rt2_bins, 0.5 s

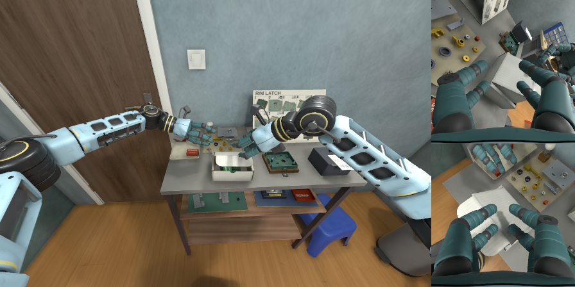R 512 -27 137, 36 60 -72, 86 -52 0, 16, tips 19 -16 131, 19 16 131, -19 16 131, -19 -16 131. L 585 94 111, 11 -91 -39, -57 -38 73, 45, tips 19 31 131, 19 -30 131, -19 -31 131, -19 31 131. Base. Camera 139 12 429, 79 10 -61, 13 -99 0

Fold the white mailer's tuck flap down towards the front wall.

0 128 128 139 122 137 123 218 128 128 128 128 128 128 128 128 128 128 128 128 128 82 105 126 131 129 152 128 128 128 128 128 128 128 128 128 128 128 128 128 128 128
